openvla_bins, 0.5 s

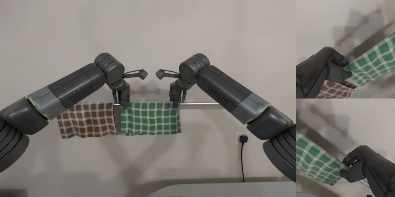R 116 23 593, -2 87 49, -8 -49 87, 12, tips 15 31 125, 21 58 126, 4 57 127, -13 56 123, -28 52 109. L -100 25 586, 0 87 49, -2 49 -87, 12, tips 16 -32 125, 22 -59 128, 3 -58 127, -12 -59 122, -28 -52 109. Base. Head 0 14. Camera 1536, 0 -97 -26

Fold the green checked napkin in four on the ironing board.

127 122 124 128 128 128 0 128 128 128 128 128 128 128 128 128 128 128 128 128 128 128 128 122 124 128 128 128 0 128 128 128 128 128 128 128 128 128 128 128 128 128 128 128 128 128 128 128 128
